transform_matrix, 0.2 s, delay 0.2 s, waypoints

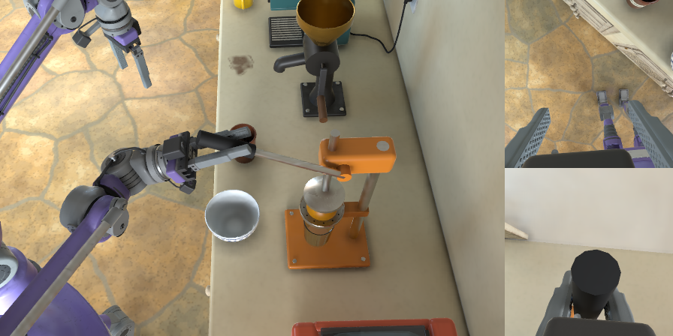R 446 -225 510, 66 -66 35, -71 -71 0, 26. L 482 177 371, 0 0 -100, 0 -100 0, 80. Camera 143 -579 1148, 36 40 -84, 70 -72 -4
right matrix: -0.250 -0.706 0.662 0.446 0.246 -0.708 -0.662 -0.225 0.936 -0.002 0.351 0.510; gripper: 0.026
left matrix: 1.000 0.000 0.004 0.482 0.000 -1.000 -0.001 0.177 0.004 0.001 -1.000 0.371; gripper: 0.080

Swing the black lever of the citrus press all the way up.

right matrix: -0.214 -0.704 0.678 0.473 0.216 -0.711 -0.670 -0.249 0.953 0.004 0.304 0.552; gripper: 0.000
left matrix: 1.000 0.000 0.000 0.484 0.000 -1.000 0.000 0.176 0.000 0.000 -1.000 0.370
